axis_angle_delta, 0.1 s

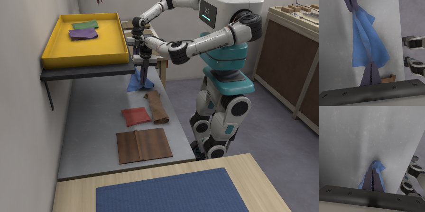R 472 -292 75, 16 21 -96, -99 2 -16, 3. L 454 -104 45, 10 -4 -99, -99 2 -10, 2. Base. Camera 657 1172 756, -19 -80 -56, -97 22 1

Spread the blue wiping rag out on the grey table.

right position: 0.1 -0.1 0.9; rotation: 0.38 -0.92 0.06 3.4; gripper: 0.6
left position: 0.5 0.4 2.2; rotation: 0.00 -1.00 0.01 4.3; gripper: 0.0
base: 0.0 0.0 0.0
